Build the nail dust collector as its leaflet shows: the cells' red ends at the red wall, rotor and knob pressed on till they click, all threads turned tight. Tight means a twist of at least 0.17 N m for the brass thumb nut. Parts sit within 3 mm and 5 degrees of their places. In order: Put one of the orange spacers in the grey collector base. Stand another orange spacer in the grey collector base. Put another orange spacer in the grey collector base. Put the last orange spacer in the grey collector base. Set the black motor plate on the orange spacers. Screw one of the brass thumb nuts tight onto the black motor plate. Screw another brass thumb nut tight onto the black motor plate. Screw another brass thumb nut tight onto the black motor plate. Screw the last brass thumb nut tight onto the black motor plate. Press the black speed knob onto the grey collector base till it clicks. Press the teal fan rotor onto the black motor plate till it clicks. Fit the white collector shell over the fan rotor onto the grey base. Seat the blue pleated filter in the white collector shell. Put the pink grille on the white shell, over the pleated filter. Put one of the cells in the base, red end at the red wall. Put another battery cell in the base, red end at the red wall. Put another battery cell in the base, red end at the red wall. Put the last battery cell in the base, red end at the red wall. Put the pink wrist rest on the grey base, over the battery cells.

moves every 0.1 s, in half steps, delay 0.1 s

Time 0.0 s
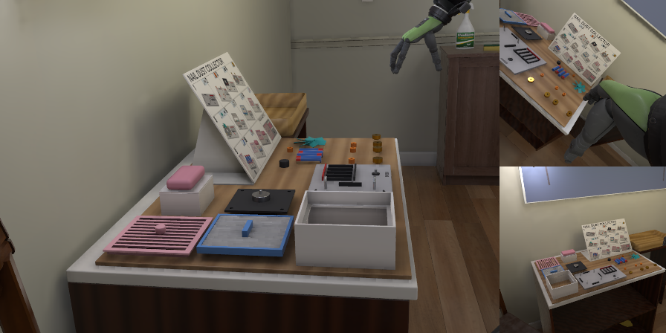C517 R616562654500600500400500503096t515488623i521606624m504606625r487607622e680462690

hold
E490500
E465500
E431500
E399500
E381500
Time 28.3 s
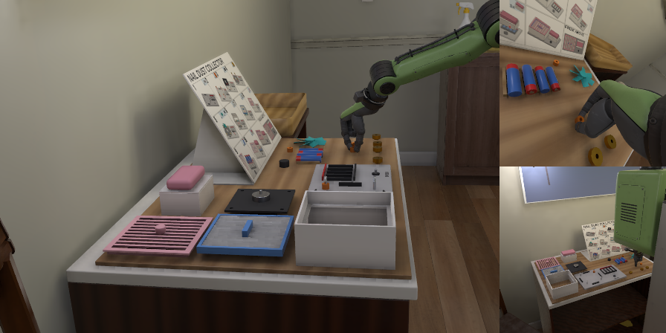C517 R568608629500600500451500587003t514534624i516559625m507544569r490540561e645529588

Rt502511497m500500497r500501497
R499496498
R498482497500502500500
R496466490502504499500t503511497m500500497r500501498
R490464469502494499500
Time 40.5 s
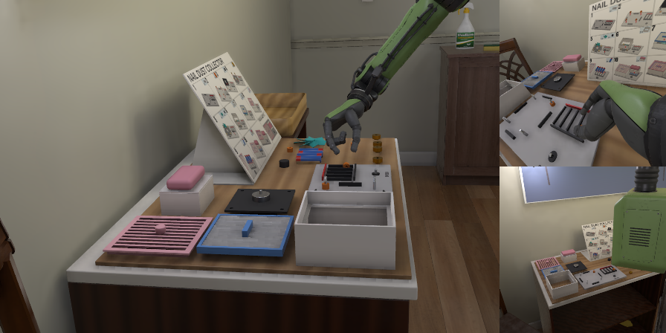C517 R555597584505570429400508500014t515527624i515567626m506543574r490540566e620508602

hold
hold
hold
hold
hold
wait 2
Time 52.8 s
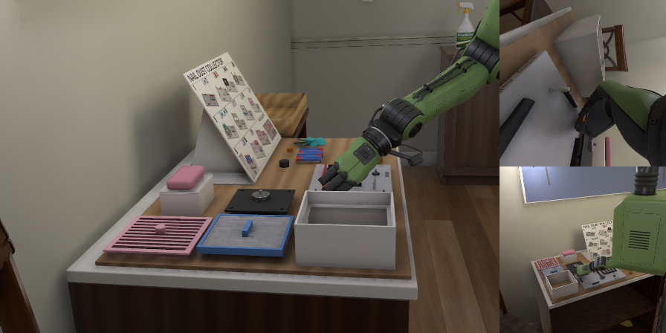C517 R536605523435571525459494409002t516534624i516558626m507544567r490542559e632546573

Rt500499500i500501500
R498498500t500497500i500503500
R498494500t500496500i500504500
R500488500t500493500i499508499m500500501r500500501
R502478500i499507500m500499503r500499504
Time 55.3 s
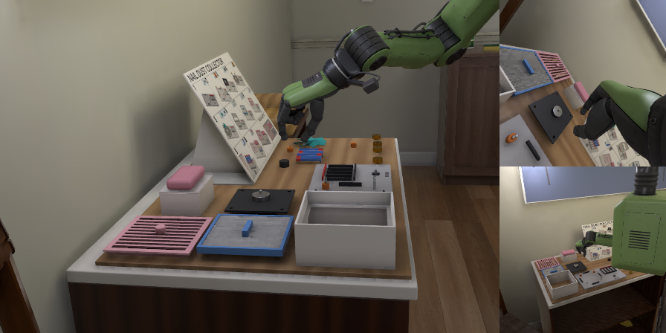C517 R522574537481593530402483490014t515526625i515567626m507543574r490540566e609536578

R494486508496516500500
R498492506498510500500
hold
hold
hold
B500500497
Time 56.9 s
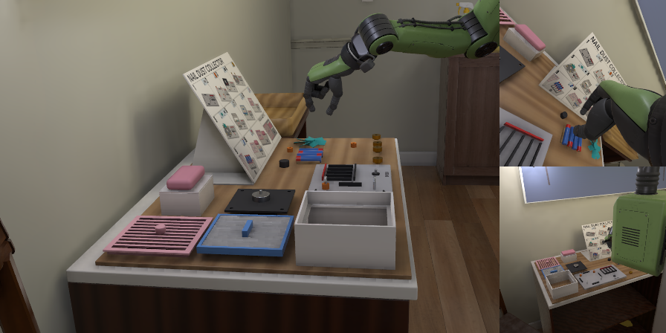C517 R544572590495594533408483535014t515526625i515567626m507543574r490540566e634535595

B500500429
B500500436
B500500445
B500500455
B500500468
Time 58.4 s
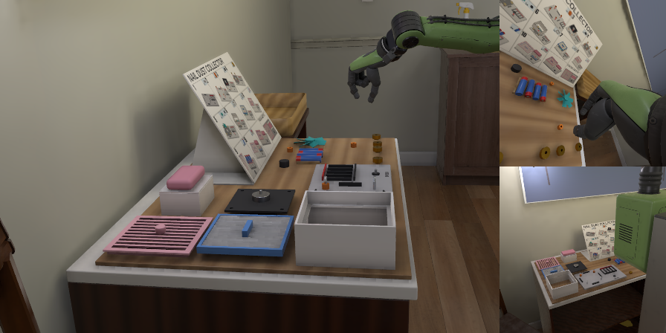C517 R574574625505595530425484564014t515526625i515567626m507543574r490540566e664536603

R498538530488528507500
R498544532487530506500
R498546532487532506500
R499544531486532508500
R502544532489532509500
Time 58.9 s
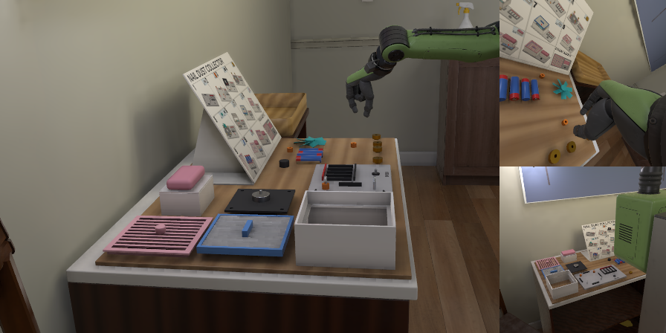C517 R573585632506598517446489583014t515526625i515567626m507543574r490540566e659539600

R502544532488532507500
R499542528488532507500
R500538526491530507500
R499532521492524506500
R501524517494518505500
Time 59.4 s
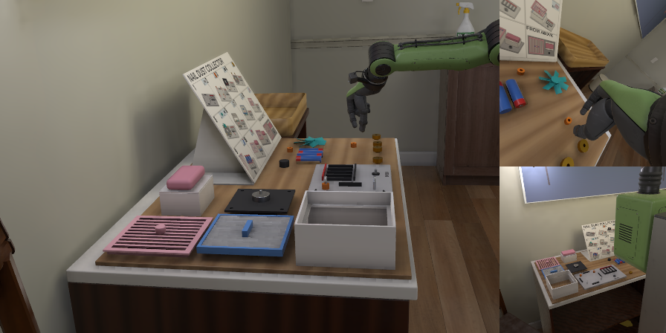C517 R573597639502600505472496596014t515526625i515567626m507543574r490540566e652541597

R501516512497512502500
R503510508498508501500
R502504503498504501500
hold
hold
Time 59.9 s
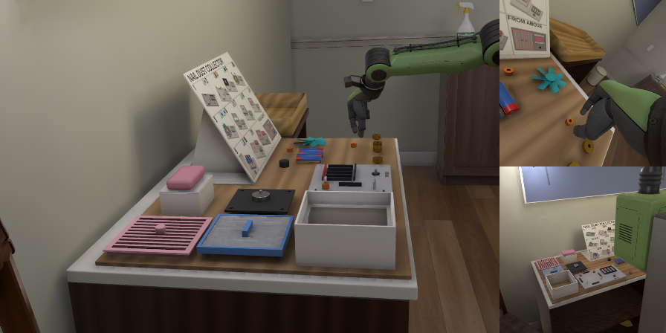C517 R573600641501600502480498598014t515526625i515567626m507543574r490540566e649541596

R500500500500500500500
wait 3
R496504501500498500500
R490510500500494500500
R487514500498492501500
R490516500498494501500
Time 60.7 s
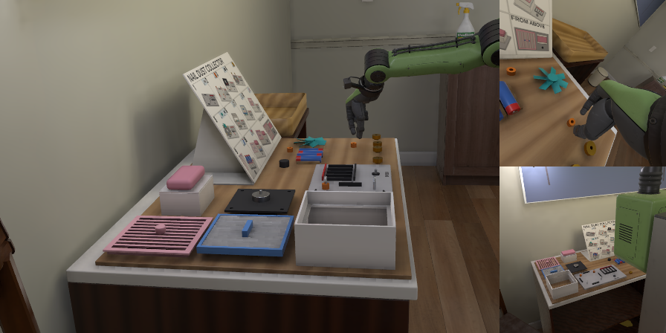C517 R572602642501600502478499597014t515526625i515567626m507543574r490540566e648541595

R494518499498496501500
R497518500497496500500
R497512500
R498508501500498500500
R500512500500496500500
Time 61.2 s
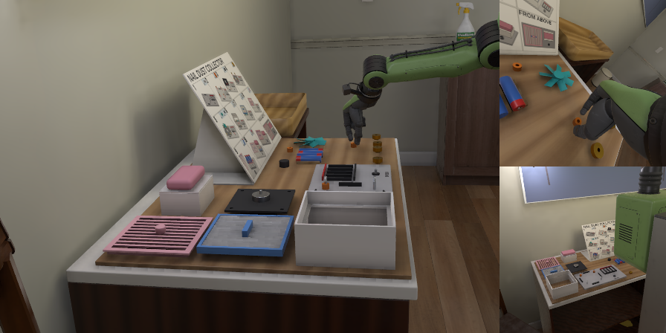C517 R570606642500600500475500597014t515526625i515567626m507543574r490540566e646542594

R502516499500496500500
R500510500
hold
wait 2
Rt500506500i500493500
hold
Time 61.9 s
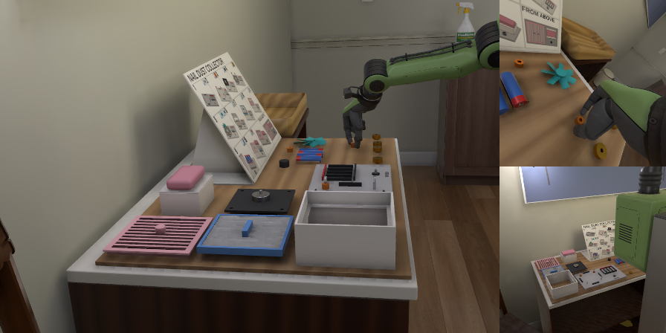C517 R570608642500600500472500596014t515526625i515567626m507543574r490540566e646542593

Rt500506500i501493500
Rt500506500i501493500
Rt500506500i501493500
Rt500504498i500494498
Rt501508497i502491496m500500498r500500498
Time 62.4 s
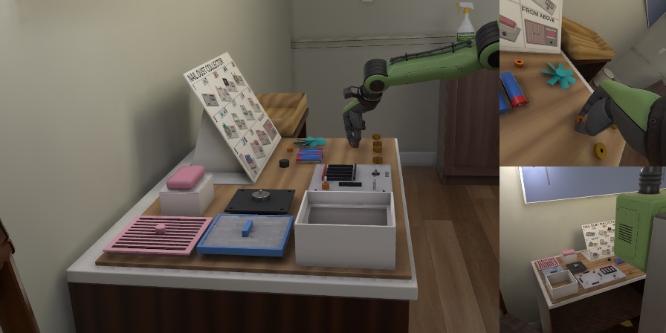C517 R570608642500600500473500596004t515533626i516559627m507543574r490540566e646542593

Rt501513495i502488494m500500497r500500497
Ri502489496m500500497r500500497
Rt501513496i501488496m500500497r500500497
Ri502488496m500500497r500500497
Ri502487496m500500497r500500497
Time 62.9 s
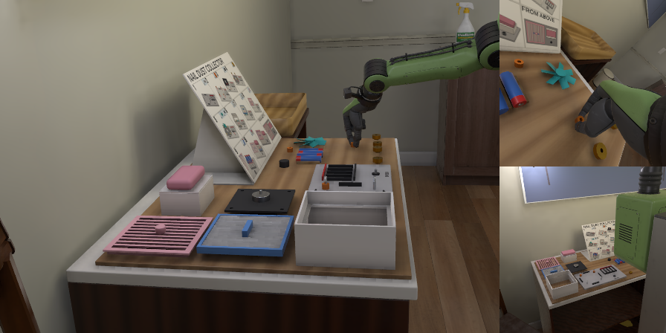C517 R570608642500600500473500596002t515534624i516559626m507544571r490540562e646542593

hold
R499490498m500500497r500501497
R499474496502504499500
R499466483502500499500m500500497r500501498
R495472461502488499500
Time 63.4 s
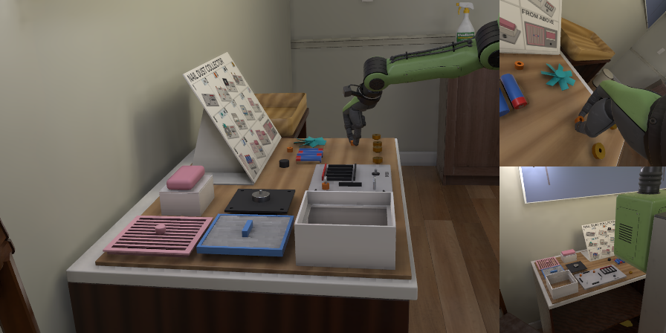C517 R570606641500600500474500596002t515534624i516558626m507544566r490541558e646542594

R493482439502474499500m500501497r500501499
R489490422500466497500
R490492413500464497500
R491494408499464498500
R491494405497464500500
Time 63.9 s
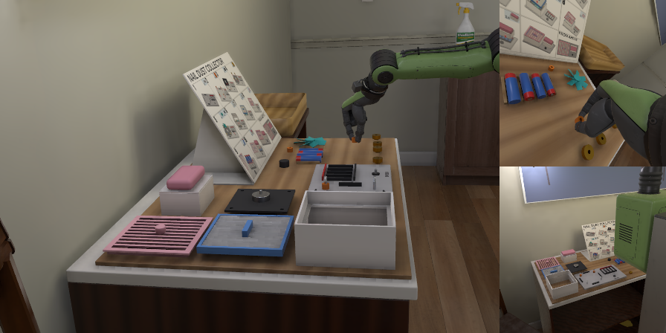C517 R568601625502600502453499588003t515534624i516558626m507545563r490542556e653545591

R492494402497464500500t502512497r499501499
R493494404497464500500
R494494403497464500500
R494494403497464500500
R496494401497464500500
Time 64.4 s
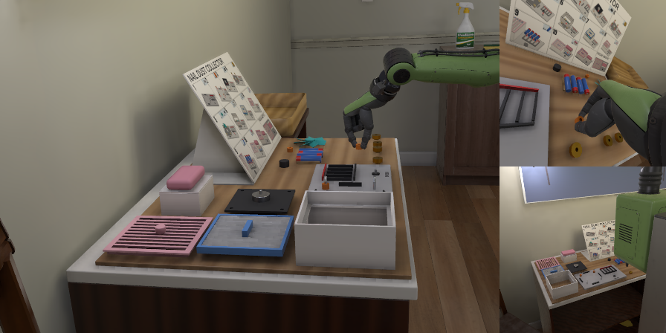C517 R567599601502600501427501568003t515533625i516558626m507545563r489543556e659551582

R496494401497464500500
R496494398498464501500
R496494398498464501500
R499496399498464501500
R499496402498466501500
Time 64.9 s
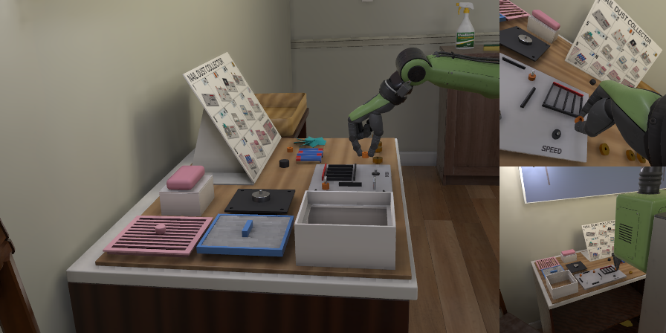C517 R566597575501600501408501540003t515533625i516558626m507545563r489543556e661557567

R499494404498466501500
R499494414500470500500
R500496429500476500500
R499498447498482501500
R500498464498488501500
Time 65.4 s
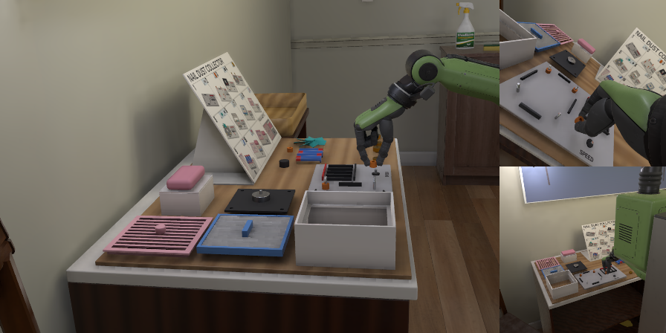C517 R566595553500600501401500513003t515533625i516558626m507545563r489543556e662560550

R501498479
R500500490
hold
R499500498500500500500
hold
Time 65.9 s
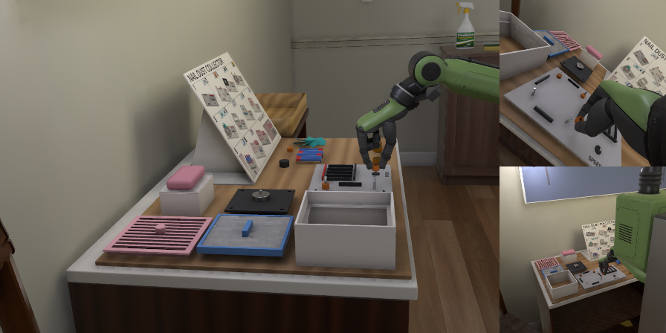C517 R566595548500600500400500507003t515533625i516558626m507545563r489543556e662560545

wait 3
R500500497500498500500
R498502494
R497504490500496500500
R496504488
R497504490499496498500
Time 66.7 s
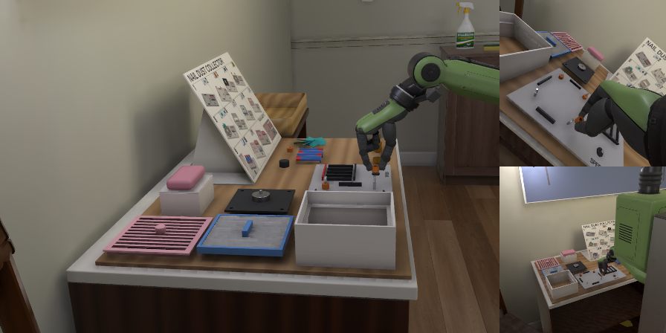C517 R565596546500600500400500505003t515533625i516558626m507545563r489543556e662560544

R497504490
R498506491500498500500
R498506494
R499508498
R500508500
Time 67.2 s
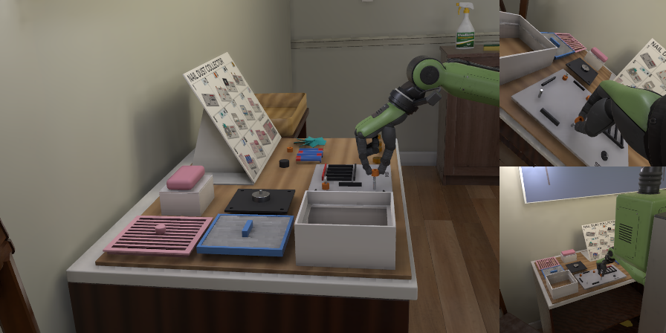C517 R565597544500600500400500503003t515533625i516558626m507545563r489543556e661560542

R500510500500500500500t503513496i502488496
R500512500
R500512500
R502512499
R502512499
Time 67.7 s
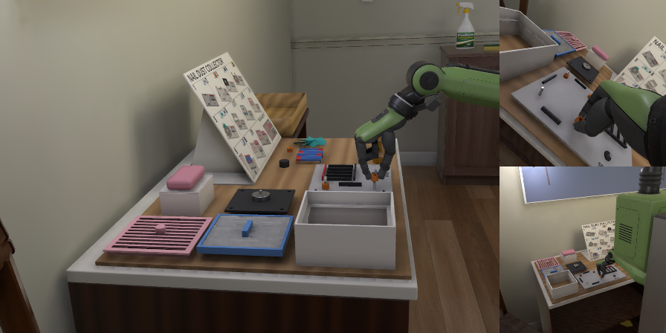C517 R565600544500600500400500503003t516534625i516558626m507545563r489543556e661560542

R500512500
R500512500
R500514500
R502512499
R502512499
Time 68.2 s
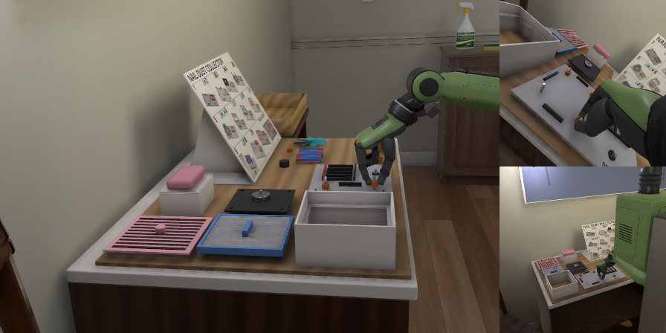C517 R565603544500600500400500504003t516534625i516559626m507545563r489543556e662560542

R502508499
hold
R500502500
Rt501512496
hold
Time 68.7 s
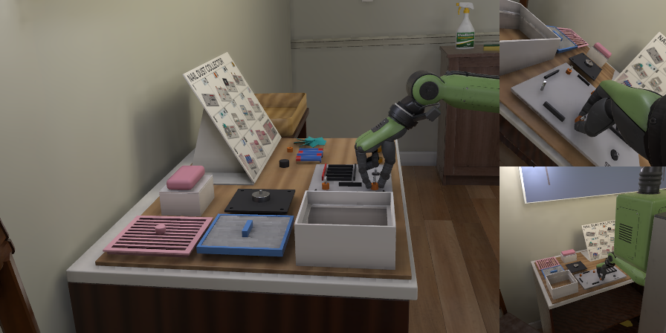C517 R565605544500600500400500504003t516534625i516559626m507545563r489543556e662560542

hold
R500502500t501508498i502491497
Rt500502499i500497499
Rt500499500i500501500
R500498500t500498500i499502500
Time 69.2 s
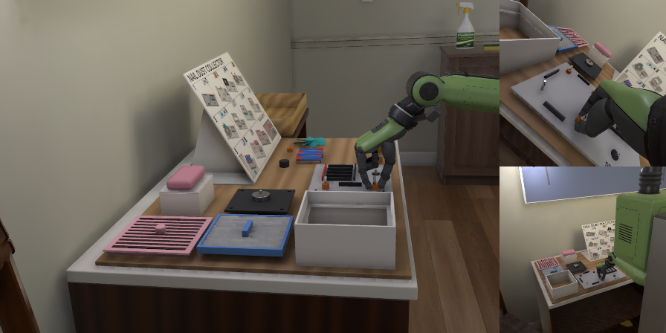C517 R565605544500600500400500504004t516533625i516559626m507545563r489543556e662560542

R500494500t501497500i500503500
R500488500t500496500i499505500m500500501
R500478500t500494500i500507500m500500502r500498505
R499468506500502500500t499496500m500499507r500499505
R495466532499512498500m500499505r501499505
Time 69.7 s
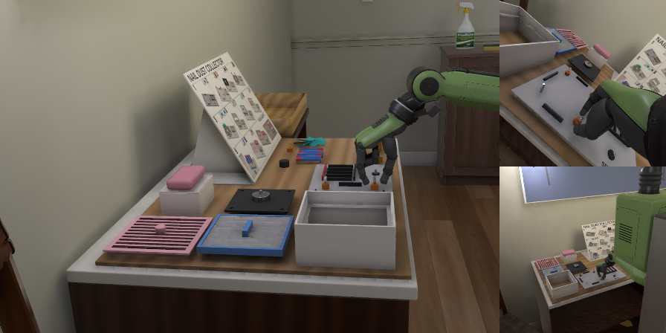C517 R565601544500600500400500504014t516527625i515566626m507545564r489542558e662560542

R493470562499524498500m500498505r501499505
R490476587499532498500i500499499m499499504r500499505
R488480601500536497500r500499504
R487480607503538498500m500500502
R487482607503536498500m500501502
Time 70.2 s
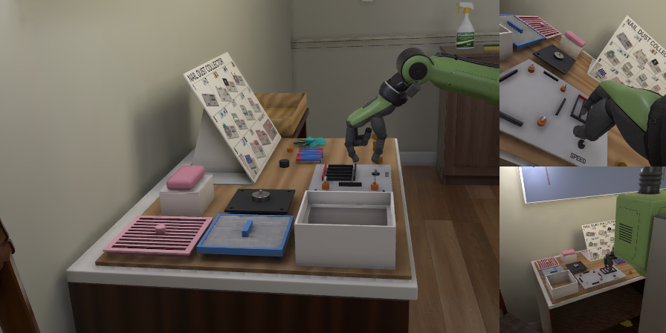C517 R562595564502600499404502529014t515526625i516567625m506542572r490540566e658559556

R489484608504538499500
R489484608504538499500
R489482608504538499500
R490482607504538499500m500500501
R492482606504536499500
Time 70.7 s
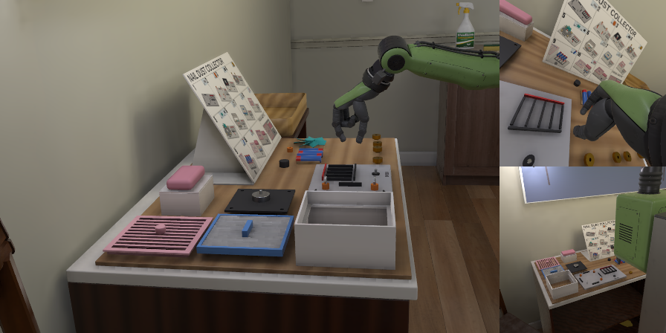C517 R559590592503600501420502560015t515526625i516567625m506543574r490540566e652553575

R495482606504536499500
R495480606504538499500
R496480608504538499500
R496480608506536501500
R497478606504536502500
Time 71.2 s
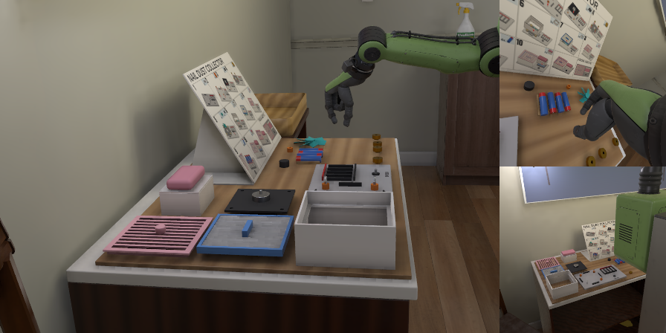C517 R557586619505600503445500583015t515526625i516567625m506543574r490540566e644545588

R500476607504538502500
R503476607501538502500
R506476607501536502500
R510474607500534503500
R513474597501532504500
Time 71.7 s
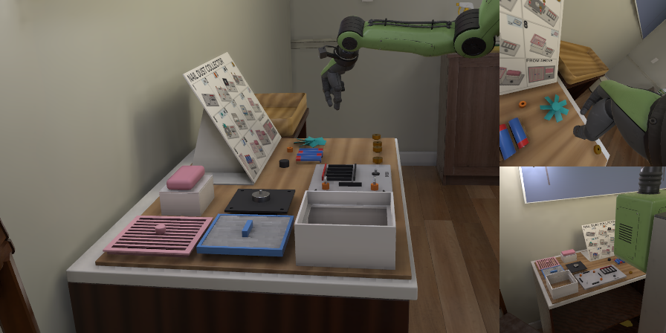C517 R557581645504600503472499596015t515526625i516567625m506543574r490540566e633535597

R516476584499528506500
R515478567498524504500
R514484550498518504500
R508490527
R505496509
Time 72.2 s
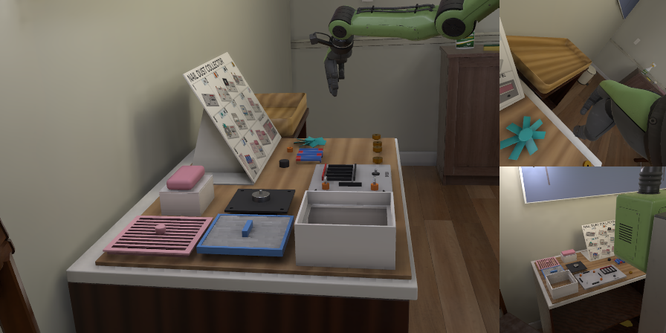C517 R560576666501600500497500600015t515526625i516567625m506543574r490540566e625524602

hold
hold
R500500497500500500500
hold
B500500504
B500500518
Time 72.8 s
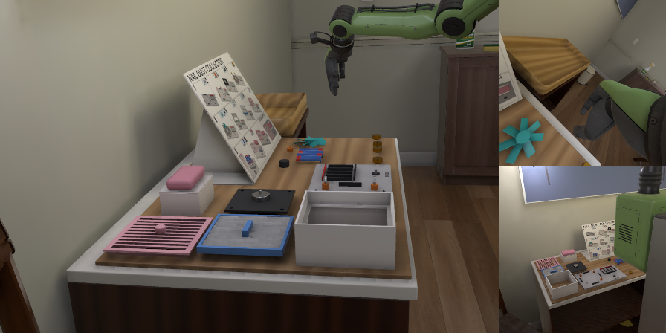C517 R560575666501600501497499600015t515526625i516567625m506543574r490540566e625524603

B500500538
R495498496 B500500553
B500500557
B500500552
B500500539
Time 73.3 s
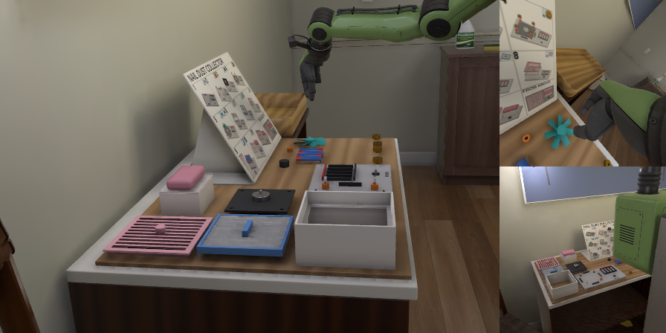C517 R538575648501600501484499599015t515526625i516567625m506543574r490540566e611523595

B500500520
R504500503
R502500504
R501500502
hold
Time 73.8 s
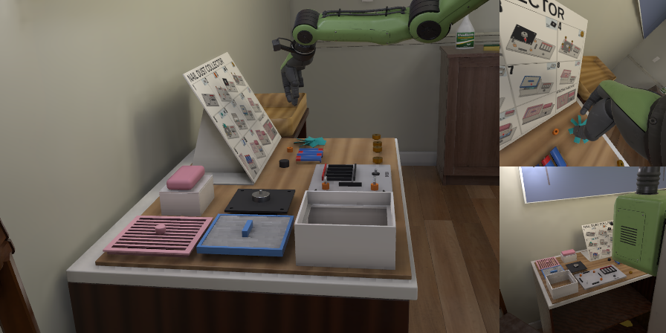C517 R528575638501600501476499597015t515526625i516567625m506543574r490540566e605524590

R499500498
hold
hold
R500502500
R500512500e500512500
R500526500e500528500
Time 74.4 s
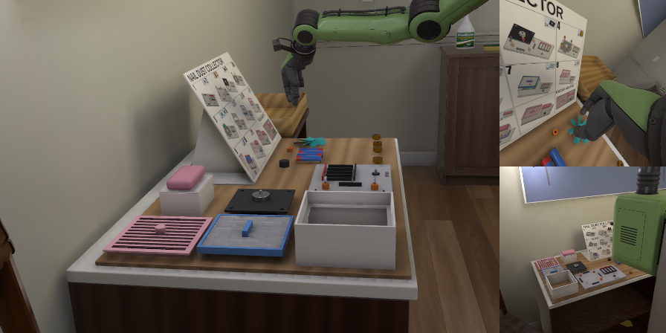C517 R528575639501600501477499597015t515526625i516567625m506543574r490540566e605524590

R500542500e500542500
R500552500e499546498
R499554498e499546498
R499548498e499546498
R499546498e500546500
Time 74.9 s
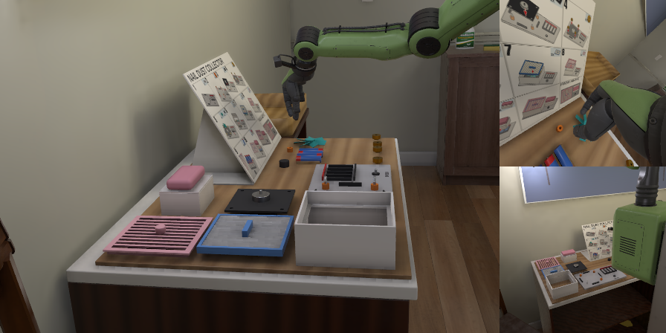C517 R528587639501600501477500597015t515526625i516567625m506543574r490540566e605534590

R500546500e500546500
R500544500e500544500
R500540500e500542500
R500528500e501540502
R500512500e501522502
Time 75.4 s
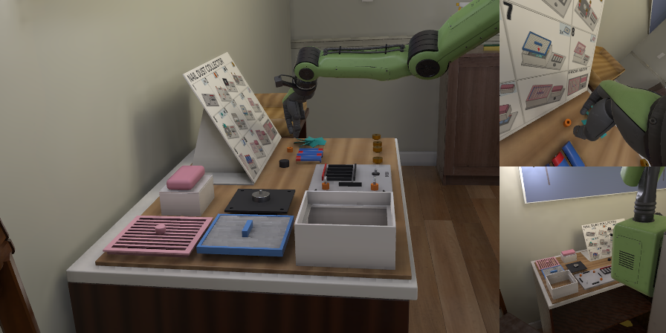C517 R528598638501600501477500597015t515526625i516567625m506543574r490540566e605546590

Re500506500
hold
hold
hold
hold
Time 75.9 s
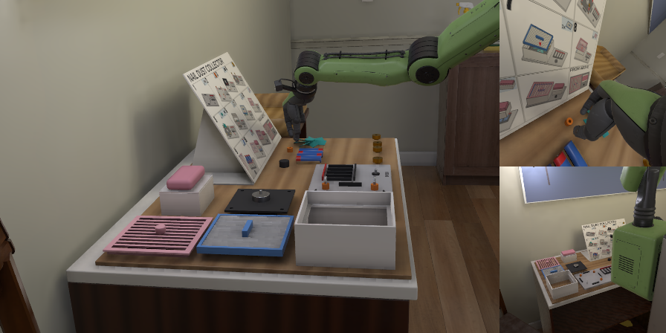C517 R528600639501600501477499597015t515526625i516567625m506543574r490540566e605548590

hold
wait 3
R495506498500496500500
R490512498500492500500
R488516499500492500500
R491516500498494501500
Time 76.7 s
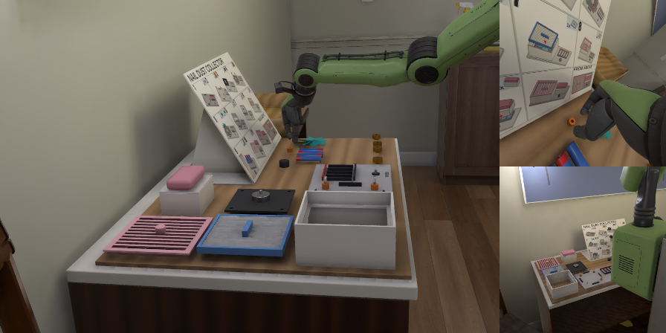C517 R527601638501600501474499597015t515526625i516567625m506543574r490540566e604548589

R493518499498494501500
R494516501
R498512501501496502500
R500510500
R500514500500498500500
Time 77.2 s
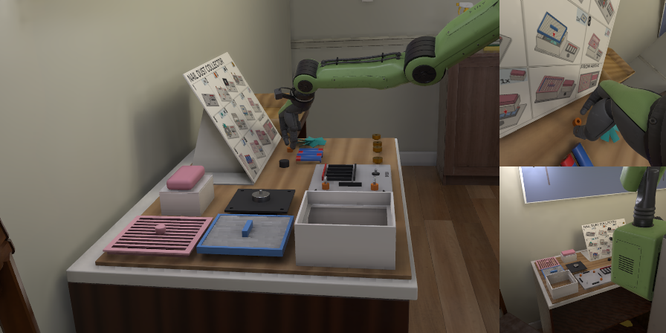C517 R526606638500600500469500595015t515526625i516567625m506543574r490540566e602548588

R500514500500498500500
R499510498500498500500
hold
hold
hold
Rt500506500i500496500
